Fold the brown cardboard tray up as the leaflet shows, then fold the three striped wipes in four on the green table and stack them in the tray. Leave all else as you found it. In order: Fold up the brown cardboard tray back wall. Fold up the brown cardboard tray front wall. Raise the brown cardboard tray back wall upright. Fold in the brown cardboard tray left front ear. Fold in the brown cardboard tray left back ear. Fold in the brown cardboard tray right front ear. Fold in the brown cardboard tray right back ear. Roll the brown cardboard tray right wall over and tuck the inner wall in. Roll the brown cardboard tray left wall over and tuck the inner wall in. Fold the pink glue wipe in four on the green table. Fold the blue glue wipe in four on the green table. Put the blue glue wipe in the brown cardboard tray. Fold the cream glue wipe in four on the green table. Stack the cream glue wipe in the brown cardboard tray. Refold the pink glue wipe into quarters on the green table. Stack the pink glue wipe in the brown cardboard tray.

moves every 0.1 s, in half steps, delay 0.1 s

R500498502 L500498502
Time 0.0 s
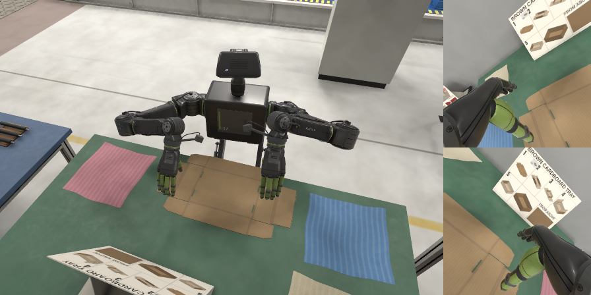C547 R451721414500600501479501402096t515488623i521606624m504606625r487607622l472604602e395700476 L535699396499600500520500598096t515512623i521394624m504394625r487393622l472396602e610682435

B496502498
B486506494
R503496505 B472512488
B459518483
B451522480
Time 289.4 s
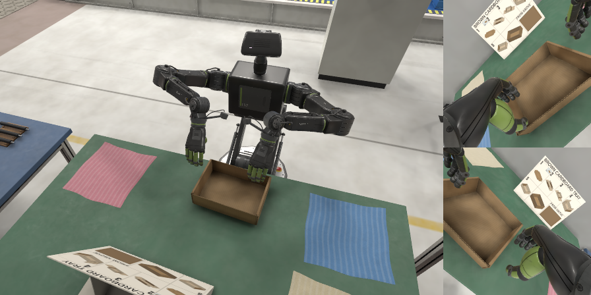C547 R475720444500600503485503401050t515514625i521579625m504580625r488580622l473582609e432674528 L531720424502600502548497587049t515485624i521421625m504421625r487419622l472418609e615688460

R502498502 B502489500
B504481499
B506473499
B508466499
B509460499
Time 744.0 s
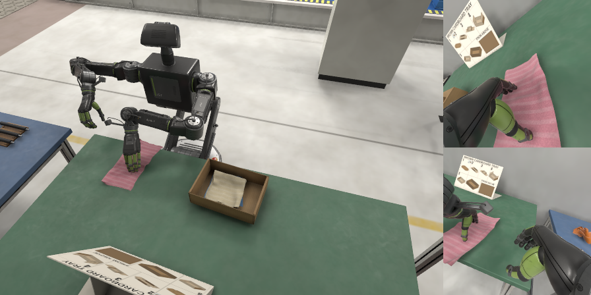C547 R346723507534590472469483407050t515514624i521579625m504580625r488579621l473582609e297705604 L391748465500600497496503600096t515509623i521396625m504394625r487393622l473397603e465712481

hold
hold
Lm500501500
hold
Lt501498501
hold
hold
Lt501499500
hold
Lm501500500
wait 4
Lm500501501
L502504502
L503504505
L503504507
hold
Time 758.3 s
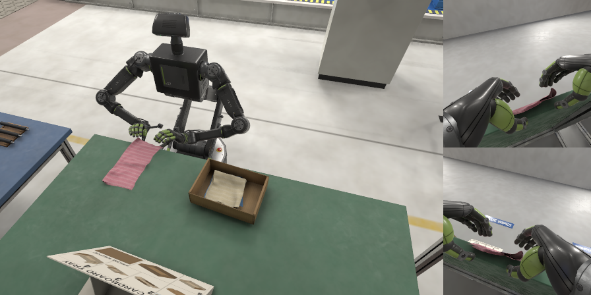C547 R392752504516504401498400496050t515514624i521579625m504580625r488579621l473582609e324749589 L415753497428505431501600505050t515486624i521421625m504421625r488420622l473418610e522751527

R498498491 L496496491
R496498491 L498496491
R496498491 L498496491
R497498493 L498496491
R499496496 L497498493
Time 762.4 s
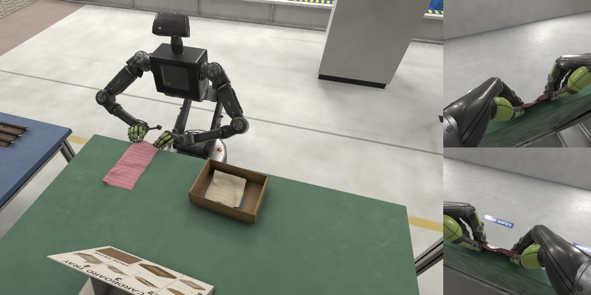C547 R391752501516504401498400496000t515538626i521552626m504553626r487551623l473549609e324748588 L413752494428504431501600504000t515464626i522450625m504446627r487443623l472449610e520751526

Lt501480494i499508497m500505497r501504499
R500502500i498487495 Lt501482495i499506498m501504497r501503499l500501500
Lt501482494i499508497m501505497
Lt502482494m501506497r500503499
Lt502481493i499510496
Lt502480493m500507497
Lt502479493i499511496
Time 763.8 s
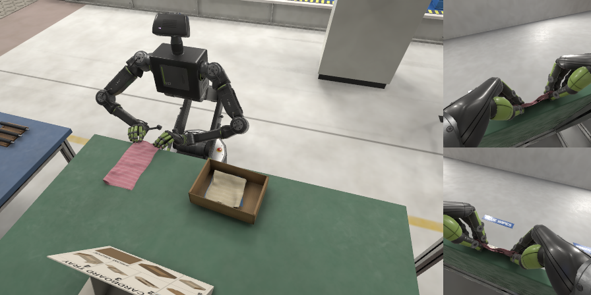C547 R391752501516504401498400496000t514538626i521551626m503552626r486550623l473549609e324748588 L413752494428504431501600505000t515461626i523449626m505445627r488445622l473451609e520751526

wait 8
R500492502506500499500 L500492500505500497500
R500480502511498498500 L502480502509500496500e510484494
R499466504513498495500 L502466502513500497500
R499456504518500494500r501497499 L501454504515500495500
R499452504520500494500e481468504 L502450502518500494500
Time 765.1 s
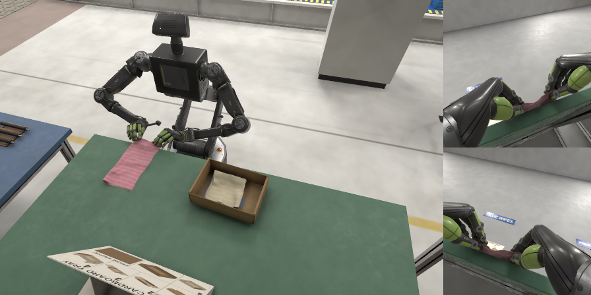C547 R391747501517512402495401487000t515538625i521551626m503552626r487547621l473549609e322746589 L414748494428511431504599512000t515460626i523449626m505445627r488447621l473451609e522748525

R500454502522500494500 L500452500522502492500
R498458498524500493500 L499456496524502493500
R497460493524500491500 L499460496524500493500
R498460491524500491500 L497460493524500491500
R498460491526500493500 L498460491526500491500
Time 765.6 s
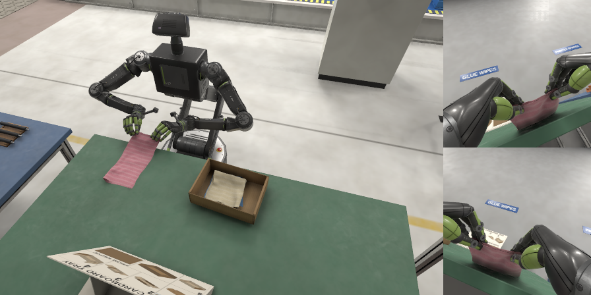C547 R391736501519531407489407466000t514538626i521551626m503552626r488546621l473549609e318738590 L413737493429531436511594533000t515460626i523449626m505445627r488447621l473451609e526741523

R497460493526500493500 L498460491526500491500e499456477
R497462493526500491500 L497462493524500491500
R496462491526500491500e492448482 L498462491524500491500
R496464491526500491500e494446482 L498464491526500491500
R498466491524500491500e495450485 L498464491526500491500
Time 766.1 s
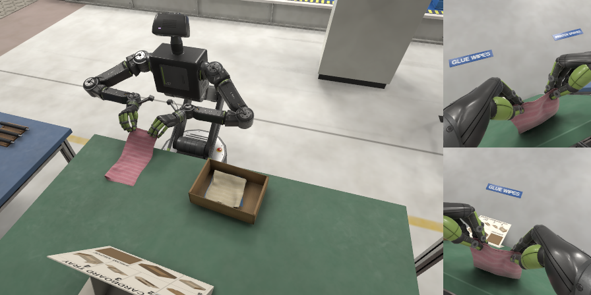C547 R390727498522551417482419445000t514538626i521551626m503552626r488546621l473549609e315727586 L413727491432551447518582554000t515460626i523449626m505446626r488447621l473451609e525730518

R498466491524500493500 L496466491524500491500
R498466491526500493500 L496466491524500491500
R496466491526500491500 L498466491527500489500
R496466491526500491500 L498466491527500489500
R497468493524500493500 L498468491524500491500
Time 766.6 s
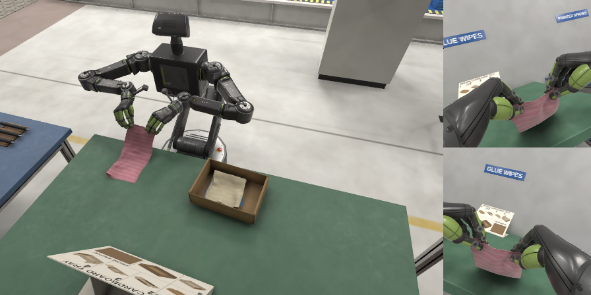C547 R389719496527568431476436427000t514538626i521551626m503552626r488546621l473549609e314713582 L412719488438568461525564572000t515460626i523449626m505446626r488447621l473451609e523717513

R499474496520500494500 L497474493520500494500
R499480496515500495500 L499480496515500495500
hold
L500496500
R502498502 L500498502
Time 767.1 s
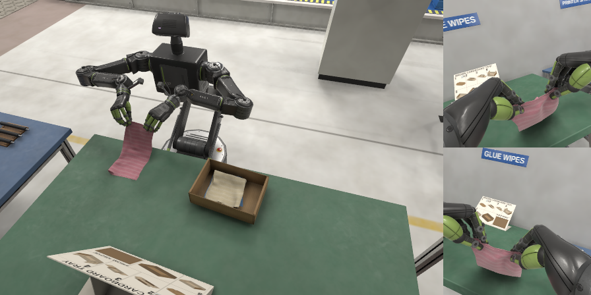C547 R389714494530575441473447419000t514538626i521551626m503551626r488546621l473549609e315705580 L411714487441575471527553581000t515460626i523449626m505446626r488447621l473451609e521709511

hold
hold
R500498502
L502498502
hold
L502498502
L502498502
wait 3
R497500493504500499500 L497500493504500499500
R493502484511500496500e503486495 L493502484511500498500e495488495
R489504473515500495500e508482490 L489504473515500495500
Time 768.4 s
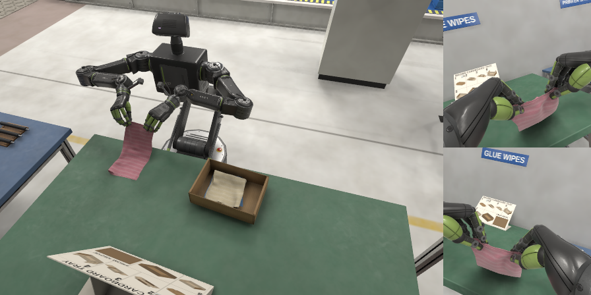C547 R388715494531576442473448419000t514538626i521551626m503551626r488546621l473549609e315705580 L411715486441576472527552581000t515460626i523449626m505446626r488447621l473451609e521709511

R487506466520500494500 L487506466518500494500
R485508464522500494500 L485508464520500492500
R487510465522500494500 L485510464522498492500
R487510465518502494500 L485510464520498494500t502477491
R487510466516500493500 L485512464515500495500
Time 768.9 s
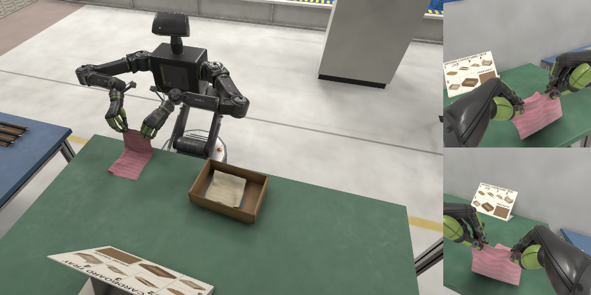C547 R385718485535583457471466411000t515539625i521551626m503551626r488546621l473549609e317701576 L407717478446583486530534589000t515461626i523449626m505446626r488447621l473451609e516705509

R485514466515500495500 L487512465515500495500
R487514466515500495500 L487514465515500495500
R487516466515500495500 L487516466515500495500
R487516466515500495500e517496479 L487518466515500495500
R487516466515502495500e519492478 L487516466513500495500
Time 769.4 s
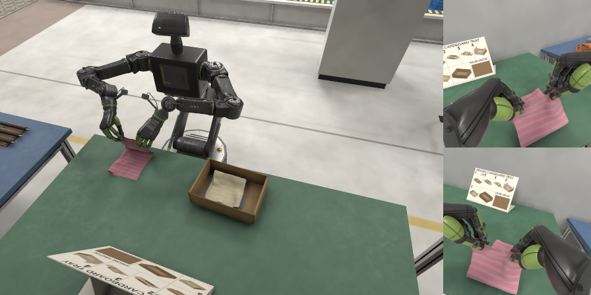C547 R381722476540587470469482407000t515539625i521551626m503551626r488546621l473549609e321701571 L404722468450587500531519593000t514461626i523449626m505446626r488447621l473451609e509704507

R486516468515502495500 L488516469513500495500
R488518469513500497500 L488518469513498495500
R488522471513500497500e515506487 L488522469513498495500e466498495
R487524473513500497500e521506478 L488524471513500497500
R487524473511500496500 L489524473511500496500
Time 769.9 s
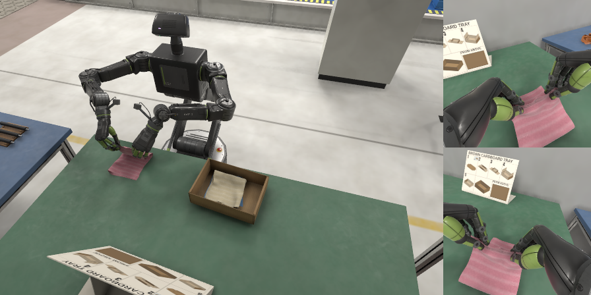C547 R378728467544588482469496405000t515539625i521551626m503551626r488545621l473549609e326701565 L400728459455588512532504595000t514460625i523449626m505446626r488447621l473451609e500705505

R489526473511500496500 L491526474511500496500
R491528474511500496500 L491528474511500496500
R491526474511500496500 L489528473511498496500
R491528478511502496500 L491528476511498496500
R490530479511502496500 L492530480511500496500
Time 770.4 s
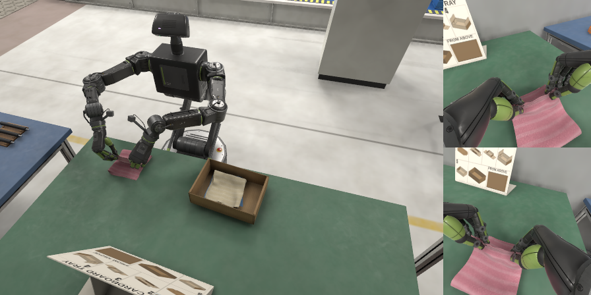C547 R375736459547588492469508405000t515539625i521551626m503551626r488545621l473549609e333704558 L397736452458588522532492595000t514460625i523449626m505446626r488447621l473451609e490706504

R492530480511500496500 L494530482509500496500
R495524485509500498500 L495524485507500497500
R498518491504500499500 L498518489504500499500
R500508498502500500500 L498508498502500498500
L500500502
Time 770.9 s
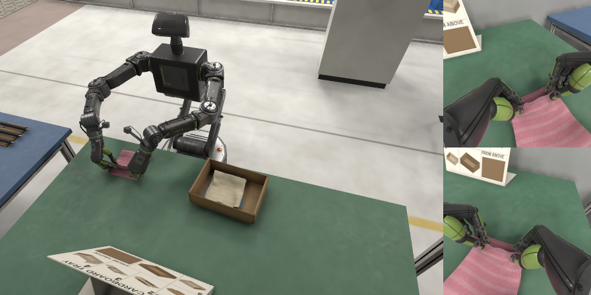C547 R373744454550587500469518407000t515539625i521551626m503551626r488545621l473549609e340707552 L395743447460587529531483593000t514460625i523449626m505446626r488447621l473451609e481709505

hold
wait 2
Rm501494497 Lt503479492m500507497
Rt502512495i499496498m501501499r499507501l498506501 L502498502t502488495i498504498m500501498r500495501l498494501
Rt501495499i500511501m501513500r499517502l498517501 Lt502506499i499489501m499489500r500490501l498484501
Rt500483499i500519500m500521500r499525501l499523500 Lt501518499i500481501m500485499r500480501l500477500
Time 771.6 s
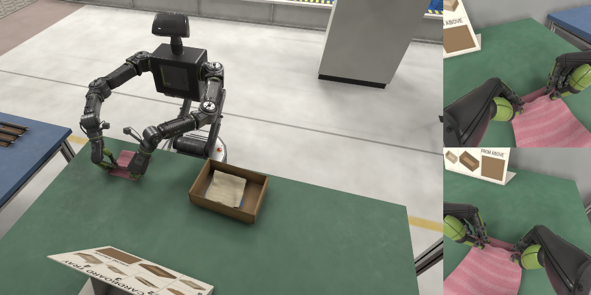C547 R373744454549587500469518407000t515539625i521552626m504553626r488548621l472552610e341707552 L395744447460587530531482593000t513460625i522449626m504445626r488445621l472448610e480709505

Rt500479500i500521499m500517499r500519500 Lt501521499i499478499m500485499r500484500l501480499
Rt500484500i500514499m500512500r501509499 Lt500516500m500489500
Rt500493500m500504500r501506500l501505499 Li499493499r500496500l501495500
Rt500499500 Lt500501500
Rr500504500 Lm500499500
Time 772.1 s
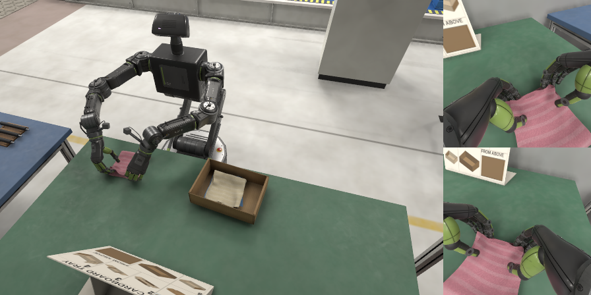C547 R373744454549587500469518407039t515520624i521573625m504573625r488571622l472574609e341707552 L395744447460587530531482593038t515480624i521426625m504427626r488427622l472424609e481709505

hold
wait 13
R497494495496500501500 L501496496496500501500
R492492488491500502500 L498494489493498503500
R491488484487500503500 L498492483489498504500
R489480483485500505500 L498488481487500505500
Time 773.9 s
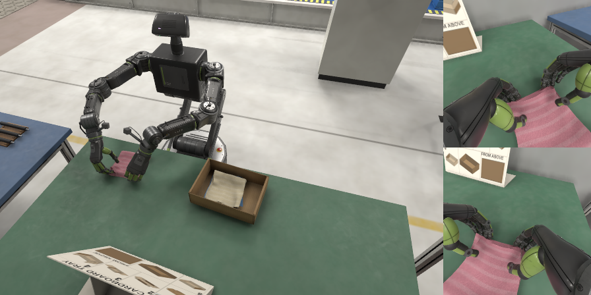C547 R372743453549587498469515406038t515520624i521574625m504573625r488574622l472575609e341707552 L395743445460587527531485594038t515480624i521426625m504427625r488426622l473424610e480709505

R488470489485500505500 L501482486487500503500
R488464497487500503500 L504474491488500499500
R489464506489500504500 L503468495490500500500
R487466512489500504500 L504468499490500500500
R485472521491500504500 L503470503490504498500
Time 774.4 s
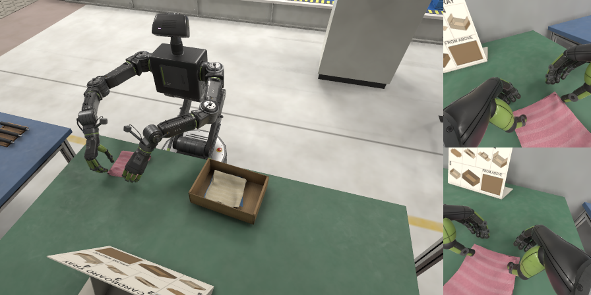C547 R368736450545588487469502405038t515520624i521574625m504573625r488574622l472575609e338705554 L395739441458589518531496595038t515480624i521426625m504427625r488426622l473424610e481708505

R486476528493500503500e467486528 L505472507491510496500
R485478532495500503500e470488524 L503474513493514494500
R485478532495500503500e472494525 L504474517493516494500
R485480534495500503500 L504476519495518493500
R483476531495500503500 L504476517495518493500
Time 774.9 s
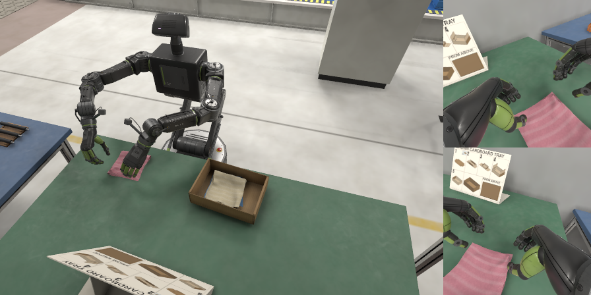C547 R364730456542589481469495405038t515520624i521574625m504573625r488574622l472575609e330703561 L396732443463592514540502592038t515480624i521426625m504427625r488426622l473424610e483705505

R483478531495500503500 L502478519495518493500e500482502
R485478532495500503500 L504478519493518492500
R485478532495500505500 L504476519493518494500
R485478532495500503500 L504478517495518495500
R488482526495500503500 L505480513495514495500
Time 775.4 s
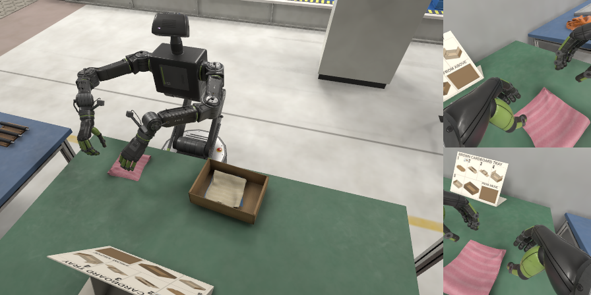C547 R359725465539589476468489406038t515520624i521574625m504573625r488574622l472575609e322701570 L397726448472595515555504583038t515480624i521426625m504427625r488426622l473424610e484701505

R492488519 L502486511497510495500
R498494510 L503494507
L502498502500502500500
L502498502
hold
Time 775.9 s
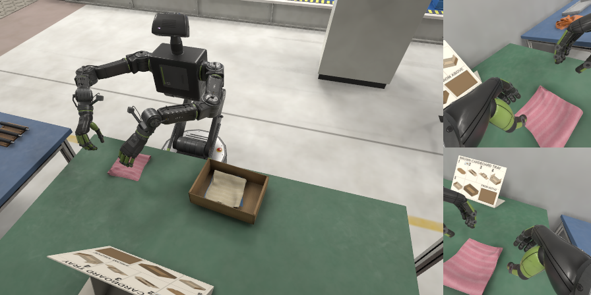C547 R357722468538589474469486406038t515520624i521574625m504573625r488574622l472575609e319700574 L397724450476596514562504579038t515480624i521426625m504427625r488426622l473424610e484699505

R502496502 Lt500506500i500494500m500494500r500494500l500494500
R500494508 L499500504498504500500t500517500i500483500m500483500r500485500l500484499
R497494516498500502500 L496504507497510497500r500485500
R493492525497500503500 L493510513495518495500r500489499
R491490531499500504500 L491512514493524494500l500498499
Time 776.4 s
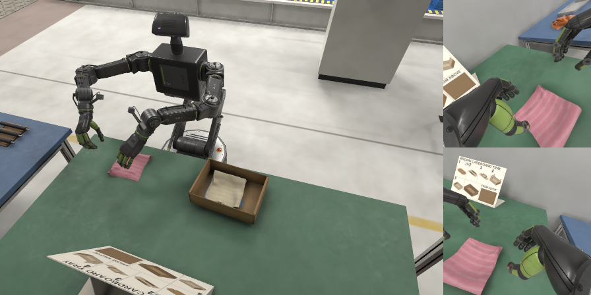C547 R356722470537589474469485406038t515520624i521574625m504573625r488574622l472575609e318700575 L397725450478597514566504575068t515494624i521411626m504411626r488412622l473409609e483699505

R490488535501500504500 L489512514491526496500r500498500
R492490535499500504500 L489510514491524496500
R493488533499502504500 L488512516491524494500l499497499
R493488533499502504500 L488512516493524494500
R493490533499500504500 L490512516493524494500
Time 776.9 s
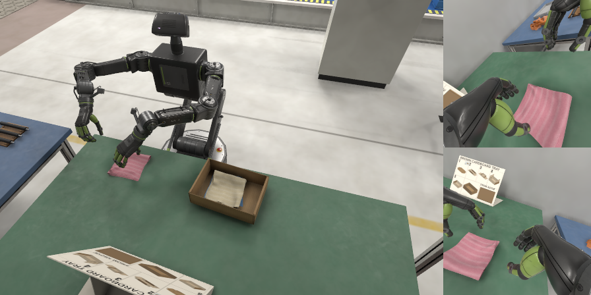C547 R354719479533590473468484407038t515520624i521574625m504573625r488574622l472575609e314700582 L393729454486599510582505557072t515497624i521410626m504410625r488409622l473410609e480702505

R490490535501500504500 L491512514491524494500
R490490535501500504500 L491512514491526496500
R493490533499500504500 L490512516493526496500
R493490533499500504500 L490512516493524494500
R493488533499500504500 L488512516491524494500
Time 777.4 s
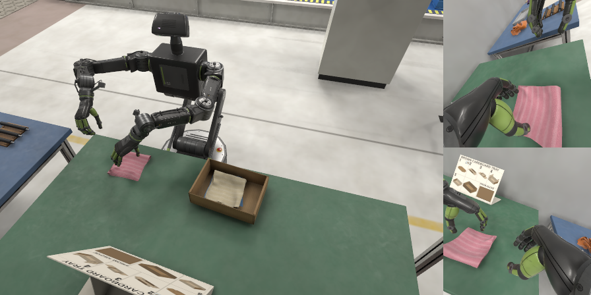C547 R351717488530591472469482407038t515520624i521574625m504573625r488574622l472575609e311699590 L390733458493600506593504536072t515497624i521410626m504410625r488409622l473409609e476704505

R492488535501500504500 L491514514491524494500
R492490535501500506500 L491516514493524496500
R493490533 L491520514495520497500
R493490533499500504500 L493526513498516498500
R491490533499500504500 L493534513500514500500
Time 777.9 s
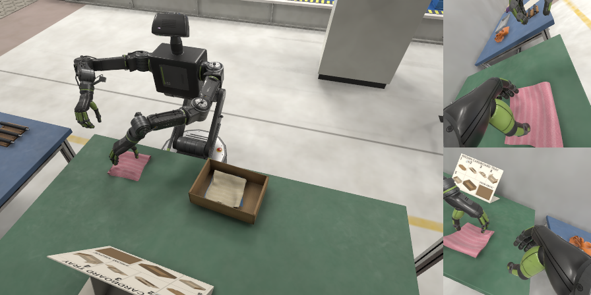C547 R348715497526592472469480407038t515520624i521574625m504573625r488574622l472575609e308699597 L387738461498600500599502516072t515497624i521410626m504410625r488409622l473409609e471706506

R493490533499500504500 L491536512500512502500
R496490526 L494528509500510500500
R496492520500500502500 L497520505500506500500
L499508504
R501496504
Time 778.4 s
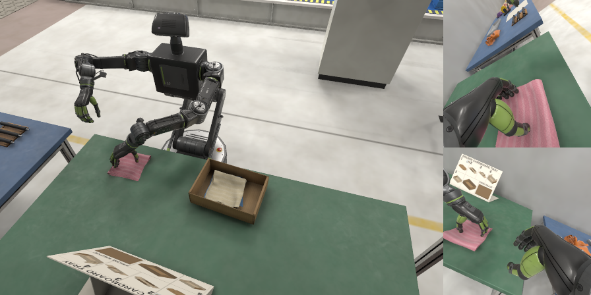C547 R345713504524593471469479407038t515520624i521574625m504573625r488574622l472575609e307699604 L385746463498600500600502506072t515497624i521410626m504410625r488409622l473409609e469710507

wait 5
L504498501
hold
hold
hold
Lt500502500i500498500m500498500r500498500l500497499
L502500500
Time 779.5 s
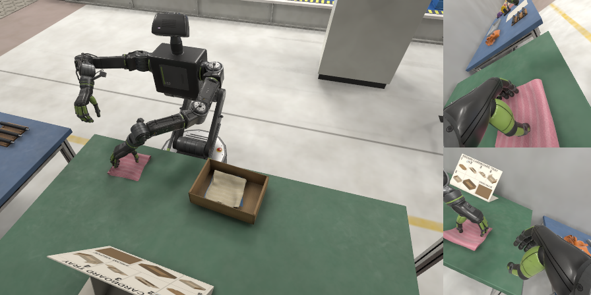C547 R345713504524593471470479407038t515520624i521574625m504573625r488574622l472575609e307699604 L385746463498600500600502507072t515497624i521410626m504410625r488409622l473409609e469711507

L502502500
L502502502
L503502503
L503502503
L502502500
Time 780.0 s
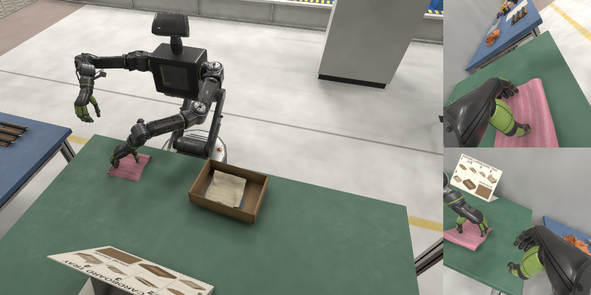C547 R345713504524593471470479407038t515520624i521574625m504573625r488574622l472575609e307699604 L385747463498600500600502507075t515498624i521408626m504408625r488407622l473406607e469711507

L502502500
L502502502
L502502502
hold
L504502501m500499500
hold
Lt501500501
hold
Li499500500
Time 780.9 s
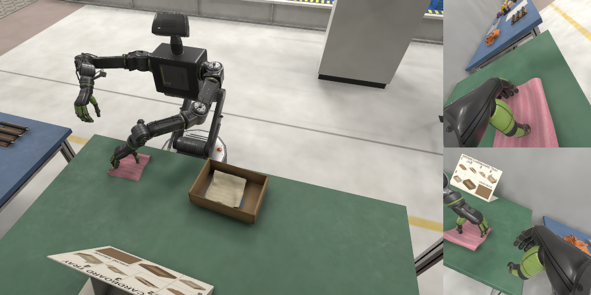C547 R345713504524593471470479407038t515520624i521574625m504573625r488574622l472575609e307699604 L385748463498600500600502507076t515499624i521408626m504408625r488407622l473406607e469712507

L502504500
Lr500504500l500503501
Lt500495500i500503500m500502500r500506500l500505502
Lt500488501i500507501m500504500
L503504503500496500500t500490501i500505501m500503500r500502500l500501500
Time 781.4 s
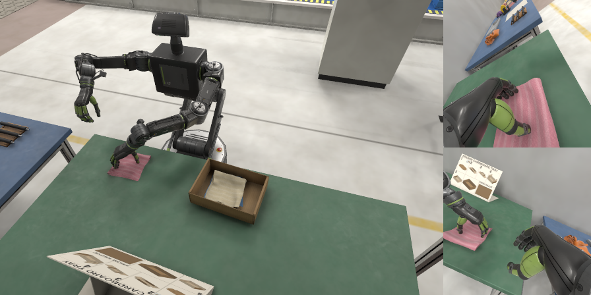C547 R345713504524593471470479407038t515520624i521574625m504573625r488574622l472575609e307699604 L385748463499600500600502507076t515499625i520408625m504408625r488410622l473409608e469711507

L507504508500488500500t500497500i500499500m500499500r500496500l500497499
L506504510500480502500t501506499i501493499m500495500r500492500l499493497
L508504510500478502500t502510499i501492499m500494500r500491500l499493497
L508504510502478500500t502511499m500495500l499494498
L510504510502478500500t502508499i500497500m500496500
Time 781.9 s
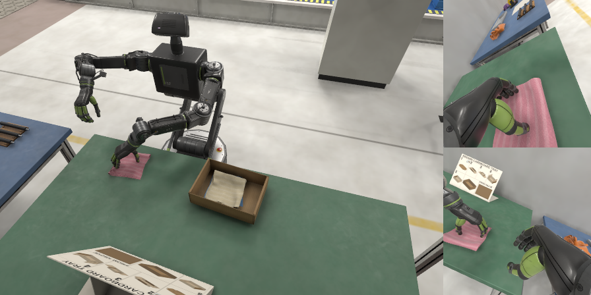C547 R345713504524593471470479407038t515520624i521574625m504573625r488574622l472575609e307699604 L386748464499600499598502519076t513497625i521407625m504406625r488405622l473407608e474712506

L508502510500478500500t503507499
L508502510500478500500
L508502510500478500500i500499500l500498499
L510502510500478500500
L510502510500478500500t501500500
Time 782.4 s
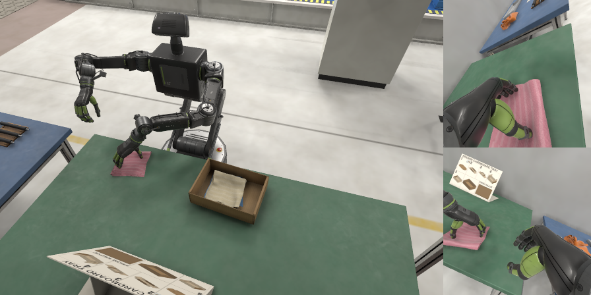C547 R345713504524593471470479407038t515520624i521574625m504573625r488574622l472575609e307699604 L387748467498600499593502538088t516506624i521404625m504402625r488403622l472404607e479712505

L509502508500476500500m500501501
L508502510500476500500t501499501
L508502510502478500500m500502500
L508502510502478500500t500498501
L508504510500478498500t500494501i500502500m499500500r500504500l500502501
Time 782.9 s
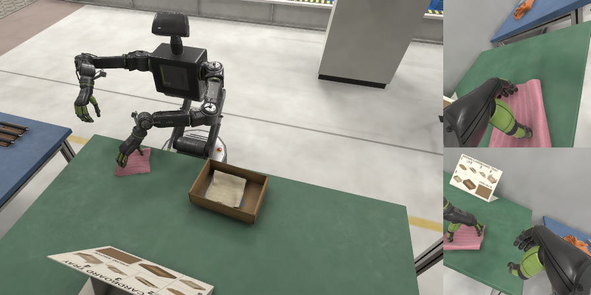C547 R345713504524593471470479407038t515520624i521574625m504573625r488574622l472575609e307699604 L389748469498600499583502556087t515505624i521403625m504402626r488403622l473404607e482712505

L508504510500478498500t500488501i500505501m500501500
L508502510500478500500t501482501i500508501m500503500
L508504510500478500500t502484501i500508501r500502500
L508504510500478500500t502490500i500504500m500503500r500502500l500501501
L506504510500478500500t502497500m500502500r500504500l500503501
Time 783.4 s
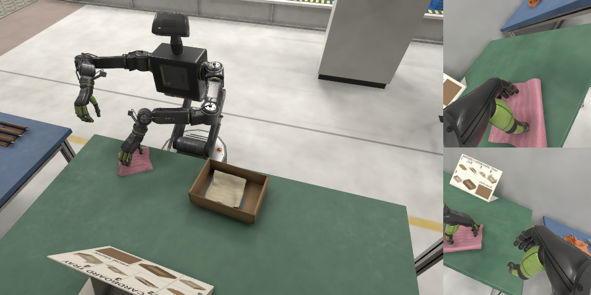C547 R346713504524593471470479407038t515520624i521574625m504573625r488574622l472575609e307699604 L390747471499600499570501572070t513493625i521411626m504405625r488407622l473406608e482711505

L506504510500478500500t502501499m500502500r500505500l500503501
L508504510500476502500m500503500r500505500l500504501
L508502510498476502500t502503499i500501499r500504500l500504501
L508502510498478500500t502502500i500502499m500503500r500504500l500504500
L508502512500478500500m500503500r500504500l499503500
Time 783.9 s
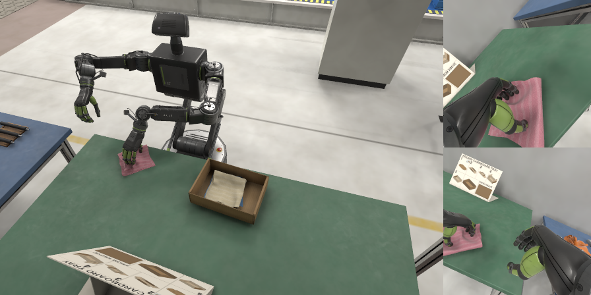C547 R345713504524593471470479407038t515520624i521574625m504573625r488574622l472575609e307699604 L392747473499600499553502585064t513489624i521412626m504408625r488413622l473412609e481710505

L508502512500478500500t501500500i500502500m500503500r500504500l499503500
L506502510500478500500m500503500
L506502510500478500500r500502500l500502500
L508502510500478500500i500501500m500502500r500502500l500502500
L508502512500478500500i500501500m500502500l500502500
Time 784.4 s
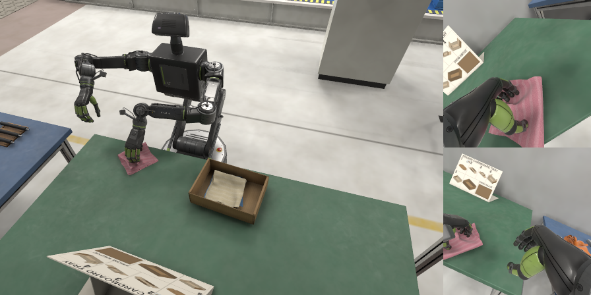C547 R345713504524593471470479407038t515520624i521574625m504573625r488574622l472575609e307699604 L393747475499600499535502594061t514489624i521415625m504412625r488418622l472416609e479710505

L508502512500478500500t501500500r500502500
L508502510498478500500i500501500m500502500l500501500
L508502510498478500500i500501500
L506502510500478500500r500501500l500501500
L506502510500478498500t501500500i500502500m500501500l500501500
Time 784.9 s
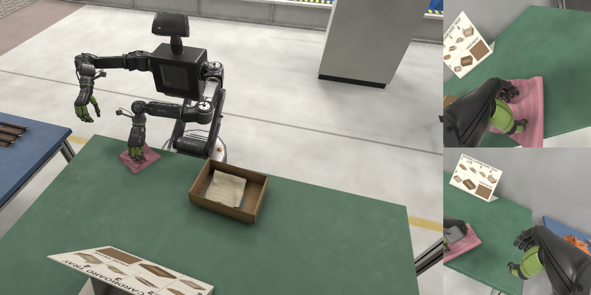C547 R345713504524593471470479407038t515520624i521574625m504573625r488574622l472575609e307699604 L394747478499600498516502599058t514488624i521416625m504414625r488420622l472418609e475710506

L508502510500478498500
L508502512500478500500m500502500r500501500l500501500
L506500510500482500500l500501500
Lt501500501i500501500r500502500
Ll500501500
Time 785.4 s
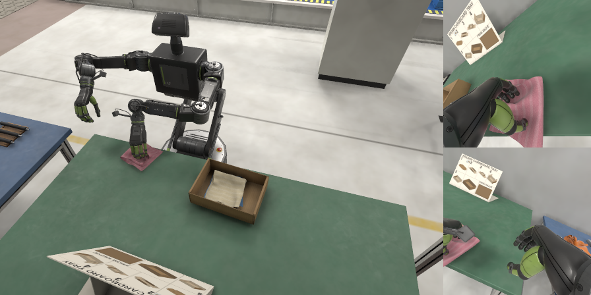C547 R345713504524593471470479407038t515520624i521574625m504573625r488574622l472575609e307699604 L396748480500600498497502600056t514487624i521418625m504415625r488421622l473419609e471710506

Li500501500m500501500l500501500
Lt501500500
hold
L502496500m500501500
L502490500t501501500r500498500l500498500
L504480501t500502500i500499500m500501500r500495500l500496500
L506472501498502502500t500502500m500501500r500495500l500496500
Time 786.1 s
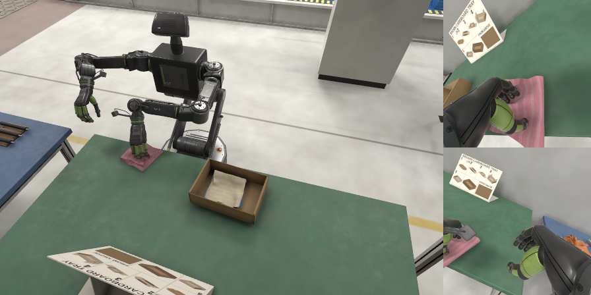C547 R345713504524593471470479407038t515520624i521574625m504573625r488574622l472575609e307699604 L396747480500600499496501600054t515487624i521418625m504417625r488423622l473420609e471710506

L510472502500508500500l500497500
L517478506504518499500l500498500
L521484507506526499500
L525490507506528499500
L525492509508528500500
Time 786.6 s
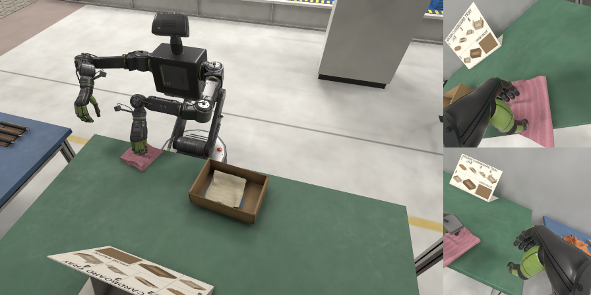C547 R345713504524593471470479407038t515520624i521574625m504573625r488574622l472575609e307699604 L398741481501600501508499600056t515489624i521418625m504417625r488418622l473415609e476708505

L525492509508530500500
L525492509506530499500
L525492509507528497500
L523492509507524497500
L517494508506520499500
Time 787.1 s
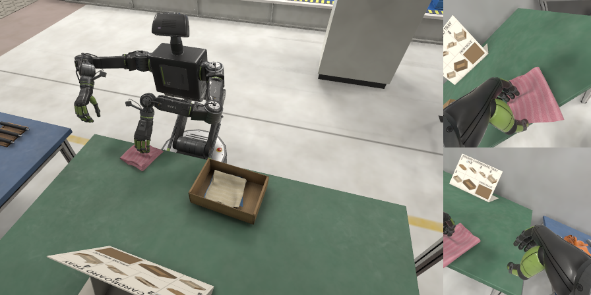C547 R345713504524593471470479407038t515520624i521574625m504573625r488574622l472575609e307699604 L405739483503600507535493593056t515489624i521418625m504417625r488418622l473415609e487709504

L511496504504512501500
hold
hold
L502498500500500500500
hold
hold
